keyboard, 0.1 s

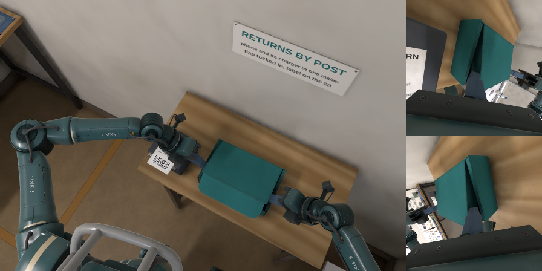R 159 959 215, -57 74 37, 63 68 -39, 0. L -41 958 321, 63 73 -27, 67 -68 -29, 0. Base. Camera 1055, -4 92 40, 100 4 0

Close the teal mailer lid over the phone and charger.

-
